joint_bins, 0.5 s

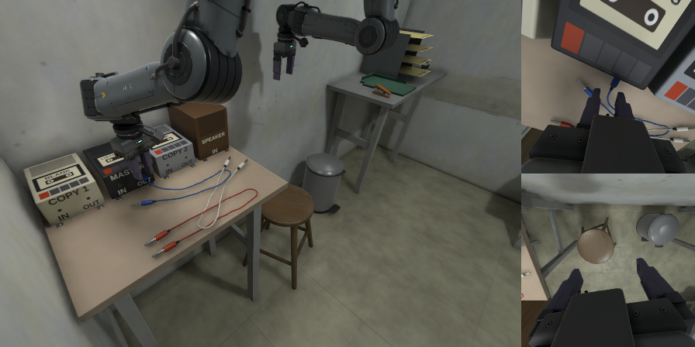R joints -20 -5 14 118 1 -97 -16, 302 -319 219, 0 0 -100, 0 -100 0, 94. L joints -2 21 1 76 -55 -65 55, 365 350 81, -1 0 -100, 6 -100 0, 28. Torso joints 698. Base. Camera -238 646 533, 44 -66 -61, -82 -57 3

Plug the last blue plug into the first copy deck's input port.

128 128 128 128 128 128 128 255 104 107 169 144 151 116 183 75 128 128 128 128
